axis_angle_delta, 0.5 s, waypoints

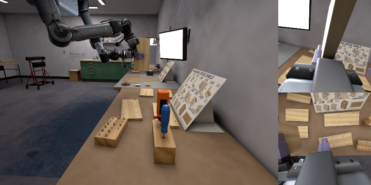R 517 -38 1194, 42 4 -91, 9 -100 0, 0. L 548 116 1210, 100 10 0, 10 -100 0, 22. Base. Camera 534 -955 1227, -1 96 -28, 100 1 2

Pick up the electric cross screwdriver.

right position: 0.0 0.0 0.0
left position: 0.0 0.0 0.1; rotation: 0.15 -0.97 0.20 0.1; gripper: 0.0
base: -6.6 -8.8 0.9
